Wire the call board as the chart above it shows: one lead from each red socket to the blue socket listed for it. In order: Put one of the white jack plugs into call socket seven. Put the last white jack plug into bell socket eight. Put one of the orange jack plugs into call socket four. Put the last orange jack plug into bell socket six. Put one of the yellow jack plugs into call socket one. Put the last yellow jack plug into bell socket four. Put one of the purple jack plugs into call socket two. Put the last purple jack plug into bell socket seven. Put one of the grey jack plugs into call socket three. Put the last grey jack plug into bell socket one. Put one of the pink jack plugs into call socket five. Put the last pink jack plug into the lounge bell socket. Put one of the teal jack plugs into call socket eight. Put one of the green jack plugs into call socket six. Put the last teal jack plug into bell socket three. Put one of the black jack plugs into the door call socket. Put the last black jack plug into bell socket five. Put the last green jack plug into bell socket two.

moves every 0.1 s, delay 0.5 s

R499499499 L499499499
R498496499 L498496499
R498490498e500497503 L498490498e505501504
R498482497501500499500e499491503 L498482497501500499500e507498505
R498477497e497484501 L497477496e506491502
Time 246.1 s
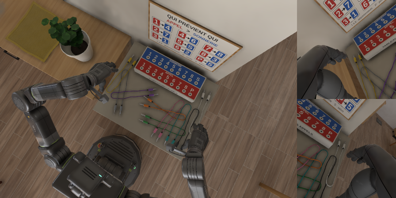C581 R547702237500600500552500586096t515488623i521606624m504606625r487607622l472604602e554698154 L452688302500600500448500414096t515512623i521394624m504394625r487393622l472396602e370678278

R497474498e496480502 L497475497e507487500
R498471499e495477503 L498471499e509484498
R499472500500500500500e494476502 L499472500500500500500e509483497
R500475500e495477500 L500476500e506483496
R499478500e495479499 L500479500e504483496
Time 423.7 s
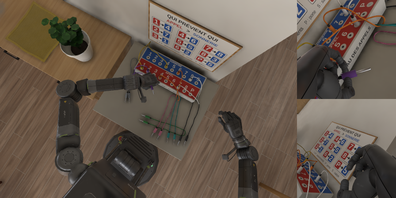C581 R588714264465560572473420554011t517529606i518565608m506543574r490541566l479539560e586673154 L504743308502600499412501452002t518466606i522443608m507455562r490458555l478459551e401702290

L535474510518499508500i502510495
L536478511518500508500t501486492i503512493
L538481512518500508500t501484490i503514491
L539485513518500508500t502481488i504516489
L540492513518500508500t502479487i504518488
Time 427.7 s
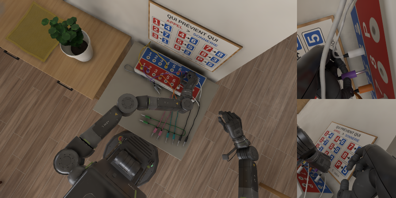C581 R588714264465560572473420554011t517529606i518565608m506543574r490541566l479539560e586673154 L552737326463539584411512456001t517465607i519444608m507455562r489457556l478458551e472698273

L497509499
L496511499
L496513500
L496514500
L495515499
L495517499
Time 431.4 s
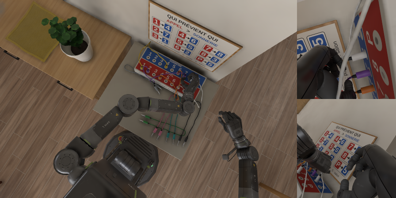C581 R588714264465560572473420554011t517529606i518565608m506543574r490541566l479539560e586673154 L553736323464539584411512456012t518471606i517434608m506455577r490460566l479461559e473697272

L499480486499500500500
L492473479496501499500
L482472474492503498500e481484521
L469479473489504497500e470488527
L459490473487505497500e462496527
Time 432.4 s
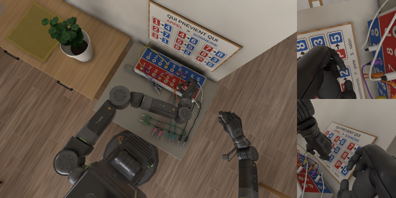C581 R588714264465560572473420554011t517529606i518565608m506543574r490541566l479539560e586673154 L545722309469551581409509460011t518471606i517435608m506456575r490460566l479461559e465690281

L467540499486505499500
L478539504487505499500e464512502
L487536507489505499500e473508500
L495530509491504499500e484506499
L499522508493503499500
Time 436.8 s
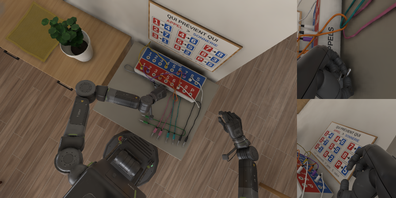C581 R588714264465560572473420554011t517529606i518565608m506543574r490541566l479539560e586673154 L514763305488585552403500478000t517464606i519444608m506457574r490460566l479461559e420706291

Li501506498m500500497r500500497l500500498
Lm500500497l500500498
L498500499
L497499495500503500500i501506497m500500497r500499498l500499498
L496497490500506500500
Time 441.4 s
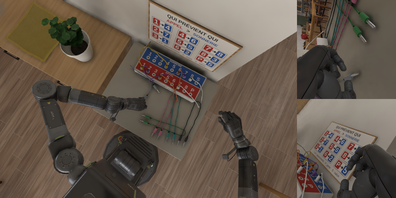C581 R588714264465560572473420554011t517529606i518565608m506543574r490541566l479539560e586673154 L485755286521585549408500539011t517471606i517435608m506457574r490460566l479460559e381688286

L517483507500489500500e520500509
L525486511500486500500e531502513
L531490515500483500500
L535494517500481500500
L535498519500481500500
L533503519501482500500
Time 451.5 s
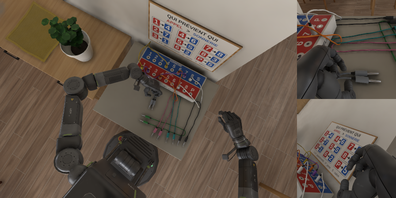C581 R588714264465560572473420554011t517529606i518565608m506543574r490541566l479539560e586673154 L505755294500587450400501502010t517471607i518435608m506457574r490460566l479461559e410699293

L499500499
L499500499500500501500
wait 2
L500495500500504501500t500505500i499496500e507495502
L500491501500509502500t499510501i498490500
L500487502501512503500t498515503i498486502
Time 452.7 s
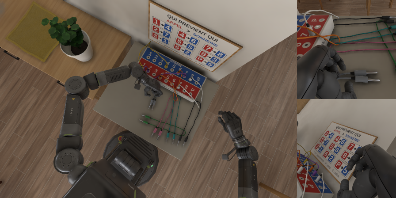C581 R588714264465560572473420554011t517529606i518565608m506543574r490541566l479539560e586673154 L505753294494586450400498508017t517476607i517430608m506456574r490460566l479461559e413697293

L496493501501511503500t501501500
L496498499501508502500
L497501499501505501500
hold
hold
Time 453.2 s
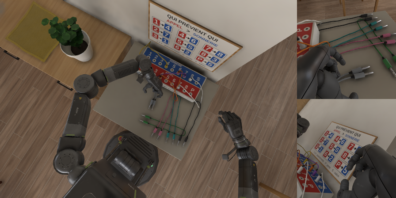C581 R588714264465560572473420554011t517529606i518565608m506543574r490541566l479539560e586673154 L503745296474586456408491537043t514493619i515413620m506456574r490460566l479461559e426693294

hold
L497504496
L494510492
L491515488e489504501
L490517487
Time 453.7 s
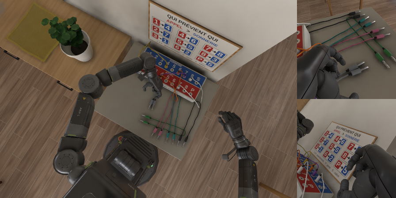C581 R588714264465560572473420554011t517529606i518565608m506543574r490541566l479539560e586673154 L501744296466586461414488549044t515493619i515413620m506456574r490460566l479461559e431692294

L491517489
L493517491
L496514495
L498510498
L498506500
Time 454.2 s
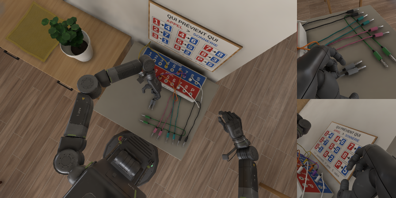C581 R588714264465560572473420554011t517529606i518565608m506543574r490541566l479539560e586673154 L500748293466586461414488549044t515493619i515413620m506456574r490460566l479461559e428693294

L496504501
L493504502
L491505503
L488504505
L485504506
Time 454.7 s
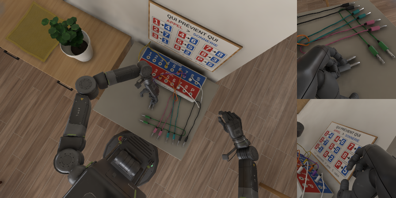C581 R588714264465560572473420554011t517529606i518565608m506543574r490541566l479539560e586673154 L497757290466586461414488549044t515493619i515413620m506456574r490460566l479461559e424697293

L484504507i499504500
L484503507
L484503507i498505500
L485503507i498505501
L490500504i498505501
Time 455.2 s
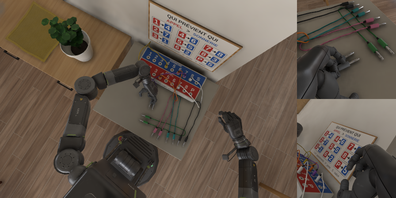C581 R588714264465560572473420554011t517529606i518565608m506543574r490541566l479539560e586673154 L495758291467586461413489549045t515493619i516410620m506456574r490460566l479461559e423698293

L496498501500499501500t500498497i499505498
L500496501500499500500t501492489i500503500
L503493501499499498500t501488488
L506490501499499498500t501489491i500498501
L507491502499499498500t501490497i500499500
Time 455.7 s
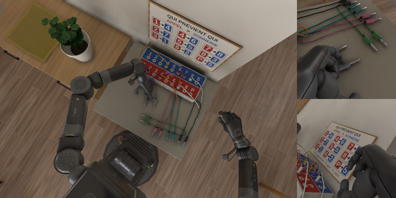C581 R588714264465560572473420554011t517529606i518565608m506543574r490541566l479539560e586673154 L488758294467586461413490549045t515493619i515411619m506456574r490460566l479461559e418698293

L509493504499499497500t501489499e509497501
L510496505499499497500t500501500i501503500
L510498505499499497500i500502497
L508499505499499498500t501500500i501507489
L507500505499499498500t501493500i501510489
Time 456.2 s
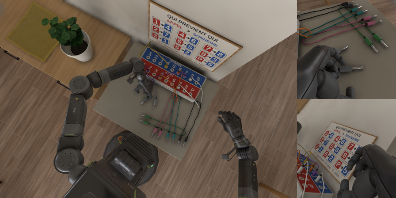C581 R588714264465560572473420554011t517529606i518565608m506543574r490541566l479539560e586673154 L489756295470586459413492548032t516482607i515414620m506456574r490460566l479461559e417697293

L506500505499499498500i501510492
L505501503499500498500t500496500i501509498
L503500502
L501500501500500499500t499507500i501505500
L500499500t499506499i500501499
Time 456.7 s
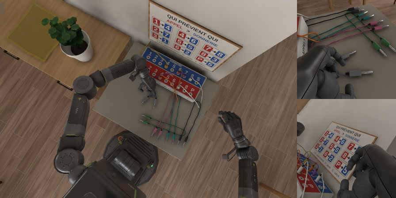C581 R588714264465560572473420554011t517529606i518565608m506543574r490541566l479539560e586673154 L494754298474587457411497546026t517478607i515418615m506456574r490460566l479461559e422697293

Lt500501499i501504499m500500499r500500499l500500499
Lt500499500i500502500m500500501r500500501l500500501
Lt501496500i500503500m500500501
Lt500499500m500500501r500500501l501500500
L500498498500502500500t500498500i500501500
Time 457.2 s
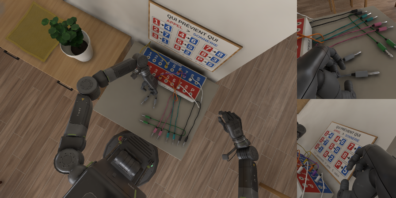C581 R588714264465560572473420554011t517529606i518565608m506543574r490541566l479539560e586673154 L497755300477587456411500546014t517473607i517431608m506456574r490460566l479461559e426698293

L500495497500505500500i500502500m500500499r500500499l500500499
L502494494500508500500t501496499i501505499m500500497r500500497l500500498
L503495491500510500500t500499500i500501500m500499500r500500499l500500501
L503497490500511500500i500499500m500500501r500500501l500500501
L502500490500511500500
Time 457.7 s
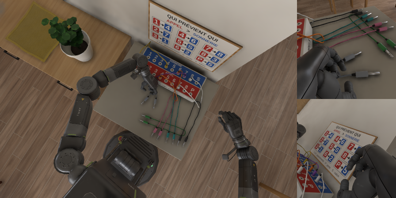C581 R588714264465560572473420554011t517529606i518565608m506543574r490541566l479539560e586673154 L497755300477587456411500546013t517473606i517435607m506457575r490460567l479461560e426698293

L501502492500510500500
L500503495500508500500
L499502498500505500500
L499501499
hold
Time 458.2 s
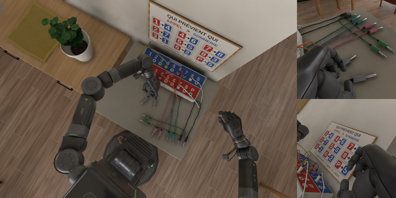C581 R588714264465560572473420554011t517529606i518565608m506543574r490541566l479539560e586673154 L498753297471587459419500559010t517471606i518436607m506456574r490460565l479461559e431698292

L499499499
hold
L495503497
L490510493
L488515492e487505500
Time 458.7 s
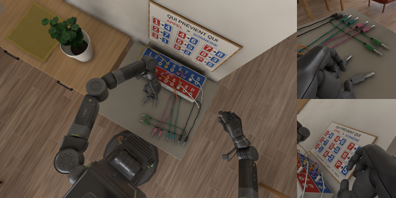C581 R588714264465560572473420554011t517529606i518565608m506543574r490541566l479539560e586673154 L498755295466586463427500568010t517471606i518435607m506457574r490460566l478461560e436699291

L489517493e491505500
L493513497
L495508501
L495504503
L494505504
L496506502
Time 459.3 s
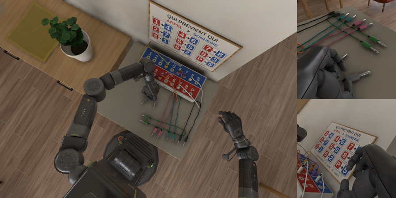C581 R588714264465560572473420554011t517529606i518565608m506543574r490541566l479539560e586673154 L496759293466586463427500568010t517471606i518435607m506457574r490460566l478461560e432700291

L500505498
L502505497t500500501
L501505497t500497501i500502501
Lt499496501i500504501
Lt499495500
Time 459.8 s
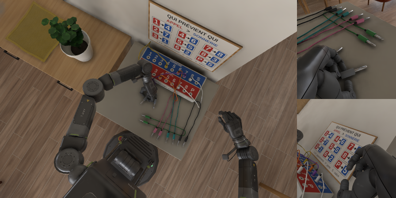C581 R588714264465560572473420554011t517529606i518565608m506543574r490541566l479539560e586673154 L493764293466586463426500568010t517471606i518435607m506457574r490460566l478461560e431702291

Lt498496500i500504501
Li500504501
Li500501501
Lt499492496i501508496m500500499r500500498l501500499
Lt501482490i504517490m500500497r500500497l501500497
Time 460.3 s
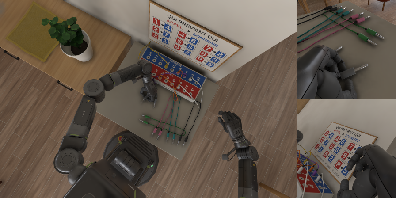C581 R588714264465560572473420554011t517529606i518565608m506543574r490541566l479539560e586673154 L493764293466587463426500568009t519471606i518437607m506457574r490460566l478461560e432702291

Lt502476485i505522485m500500497
Li505521487m500500497r500500497l501500497
Lt502478487m500500497r500500497l501500497
Lm500500497
Lm500500497r500500497l500500498
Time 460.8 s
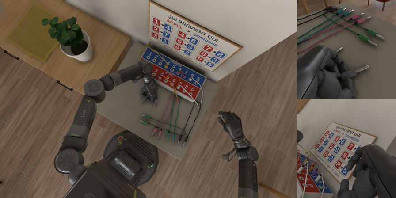C581 R588714264465560572473420554011t517529606i518565608m506543574r490541566l479539560e586673154 L494764293466587463427501568002t519466606i518441607m506457574r490460566l479461560e432703291

hold
L497499500503497498500t502478486i505521487m500500497r500499497l500499498
L497493500505495496500
L497486501507493494500
L498479501509491492500t502480488i504519488m500499498r500499498l500499498
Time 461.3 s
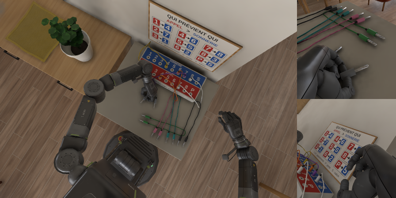C581 R588714264465560572473420554011t517529606i518565608m506543574r490541566l479539560e586673154 L494765293466587463427501568000t519464605i519442606m506457568r490460561l479461555e432703291

L498476502511490491500t501485491i503516491m500499497r500499498
L499475503512489491500t501489494i503512494r500499498l500499498
L500476504513489492500t501490495i502511495m500499499r499499499l500499499e468482501
L501477504513489492500r499498499
L501477505514489492500
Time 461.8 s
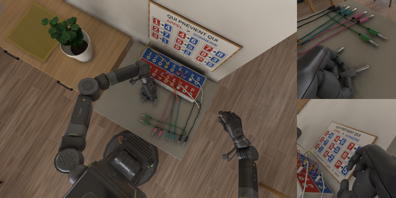C581 R588714264465560572473420554011t517529606i518565608m506543574r490541566l479539560e586673154 L493762293473590467422500563000t518464605i518442607m506457565r490459558l479460552e424701292

L501478506514489493500
L502477507514489494500
L502479508514489494500
L502480509514489495500
L503480509515489496500t503489494i500511493l500500501
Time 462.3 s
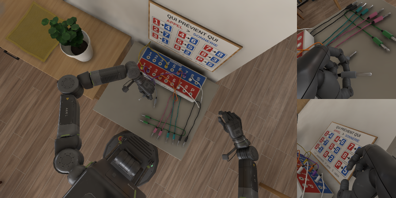C581 R588714264465560572473420554011t517529606i518565608m506543574r490541566l479539560e586673154 L494750296492599486412500547001t516464606i522442608m506455562r490458555l478458550e405692293

L504481510515489496500
L504482511515489497500
L504484513515488498500
L505484513516488498500
L506485514516489499500
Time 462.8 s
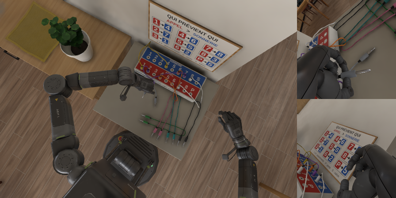C581 R588714264465560572473420554011t517529606i518565608m506543574r490541566l479539560e586673154 L496739301504599512404500527001t517465606i520442608m506455562r490457555l478458550e395686292

L506486515516489500500
L507488516516489500500
L507489517516489501500e520498505
L507491518516489502500
L507493519516489502500
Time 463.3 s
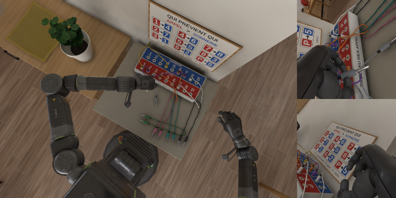C581 R588714264465560572473420554011t517529606i518565608m506543574r490541566l479539560e586673154 L498730309502592540400500506001t518465606i518442607m506455562r490457555l478458551e395683292

L508498519516489502500
L508503519515489503500t502488494i502512494
L507510516515489504500t503485492i503514492m500500501
L505516512515489505500t502488494i502512494
L503518506513490505500t502485492i503514492
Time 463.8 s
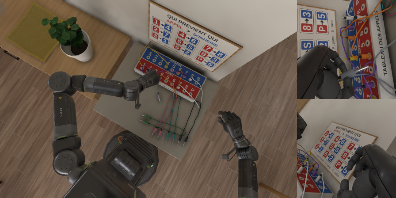C581 R588714264465560572473420554011t517529606i518565608m506543574r490541566l479539560e586673154 L501724319490576564401499486001t518465606i518442607m506455562r490457555l478458551e404683295

L501518501512491505500t501489494i502511494m500500499
L500515499510493504500
L500512499507495503500
hold
L499501499501499501500
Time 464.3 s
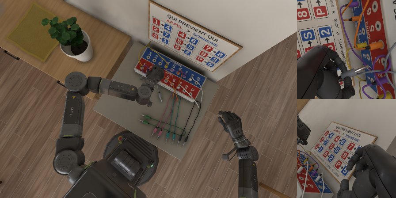C581 R588714264465560572473420554011t517529606i518565608m506543574r490541566l479539560e586673154 L505726329471555578406500465001t519465606i518442607m506455563r490457555l478458551e419688295

hold
hold
hold
hold
L499499501
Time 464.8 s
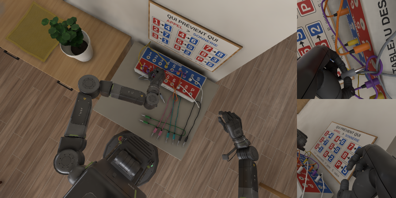C581 R588714264465560572473420554011t517529606i518565608m506543574r490541566l479539560e586673154 L505733330459541581411500455001t519465606i518442607m506455562r490457555l478458551e428694294

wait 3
L499500501501500499500
L499502502502500499500
L499504501
L499505500e502499499
L499506499
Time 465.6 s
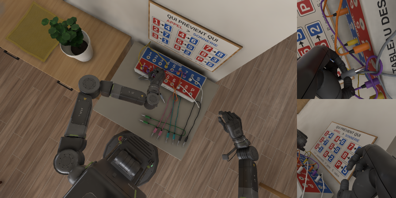C581 R588714264465560572473420554011t517529606i518565608m506543574r490541566l479539560e586673154 L505733330458540581411499455001t519465606i518442607m506455562r490457555l478458551e428694294

L499506498
hold
L499501499t500487494i502513493m500500501
Lt500485492i503515491
Lt501482490i501517489
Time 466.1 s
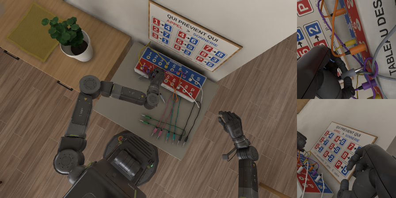C581 R588714264465560572473420554011t517529606i518565608m506543574r490541566l479539560e586673154 L505735331458539582411501454001t519465606i518442607m506455562r490457555l478458551e429694294

Lt502480488i498519487
L497502499t503478486i502521485
L498506500t504476484i504523483
L498509500t504479487i504521486
L497510500t504477485i505523483
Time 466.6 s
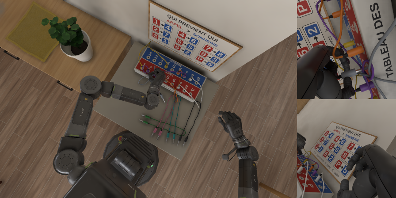C581 R588714264465560572473420554011t517529606i518565608m506543574r490541566l479539560e586673154 L506737330459539582411501455001t518464606i522442608m506455563r490457555l478458551e429695293

L496511500
L495513500
L494515500
L495516500
L495517499
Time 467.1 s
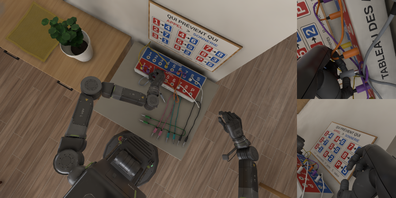C581 R588714264465560572473420554011t517529606i518565608m506543574r490541566l479539560e586673154 L505739330459540582411501455000t517464605i519442608m506455563r490457555l478458551e429696293

L494519499
L495516499
L495515499
hold
hold
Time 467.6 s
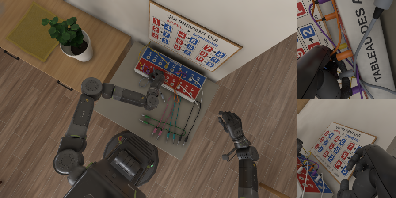C581 R588714264465560572473420554011t517529606i518565608m506543574r490541566l479539560e586673154 L505743330459540582411503454000t515463605i518442607m506455563r490457555l478458551e429698292

L494517499
L494520499
hold
hold
hold
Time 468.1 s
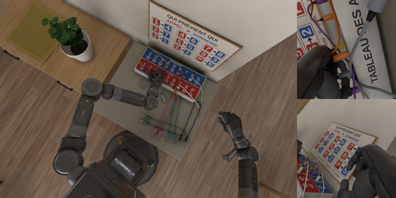C581 R588714264465560572473420554011t517529606i518565608m506543574r490541566l479539560e586673155 L505744330460540582411504454000t515463605i518442607m506455563r490457555l478458551e429699292

L495517499
L497509499
L499501500t507478486i505523484r500500501e504495501
L499500500t506484491i504517489m500501503r500501502l501500501
Lt503497500i501504497m500501506r500503506l501502505
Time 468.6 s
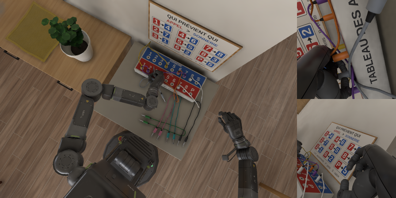C581 R588714264465560572473420554011t517529606i518565608m506543574r490541566l479539560e586673155 L505744330460540582411505454000t514463604i518442607m506455563r490457555l478458551e429700292

Lt502506502i499494500m500502508r500502506l501503506
Lt502508502i499493500m500501507l501502506
Lt502508502i499493500m500500505r500500502
Lt501504500i500495500m500499505r500500502
Lt500500499i500497500m500499505r500500502l500500502
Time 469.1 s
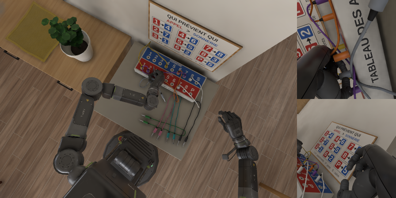C581 R588714264465560572473420554011t517529606i518565608m506543574r490541566l479539560e586673154 L505744330459541582411502454000t516464605i518442608m506456564r490457557l478458552e429698292

Lm500499505r500500502
L498498501497500499500r500500502
L498496501493500497500i500501500
L498493502489500495500r500501501
L498490502486500493500i500502500m499499501
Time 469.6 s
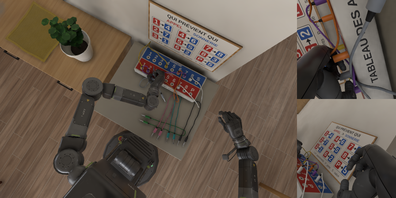C581 R588714264465560572473420554011t517529606i518565608m506543574r490541566l479539560e586673154 L505744330459540582411501455013t518472607i518433608m506457573r490459563l479461558e430698292

L498488502485500492500m499500500
L498488501483500492500i500502500
L499488501483500491500m500500499
L499488501483500491500m500500498
L499489501484500492500
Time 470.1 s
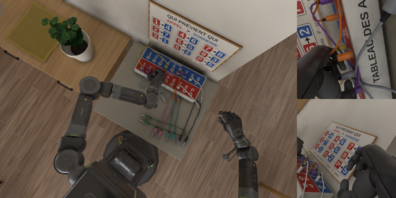C581 R588714264465560572473420554011t517529606i518565608m506543574r490541566l479539560e586673154 L506743329461552576411500455012t517471606i518433608m506456577r490460566l478461560e428697293

L499491501486500493500m500500498e490491502
L499494500490501495500
L499495500492500496500
hold
hold
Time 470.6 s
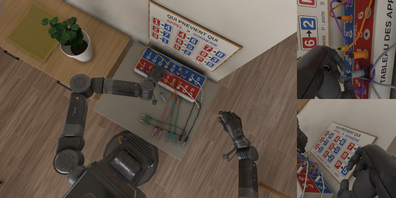C581 R588714264465560572473420554011t517529606i518565608m506543574r490541566l479539560e586673154 L506738329471577557411500454011t517471606i518435608m506456576r490460566l478461560e420693294

hold
L499503499
L499507498
L499508498
L500506499m500501500
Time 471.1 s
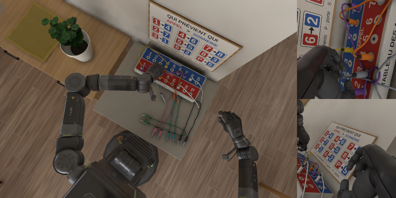C581 R588714264465560572473420554011t517529606i518565608m506543574r490541566l479539560e586673154 L506736329477587544411500454011t517471606i518435608m506456574r490460566l478461560e416690295

L500505499
hold
Lm501500502
Lt500497500i500503500
Lt500495500i500505500m500500502
hold
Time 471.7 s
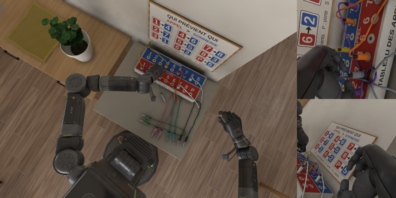C581 R588714264465560572473420554011t517529606i518565608m506543574r490541566l479539560e586673154 L506739329477587545411500454011t517471606i518435608m506456573r490460566l478461560e416692295

Li501505500
Li501505500
Lt500499500i501505500
Lt500498500i500505500
Lt500497500i500505500
Lt500497500i500505500
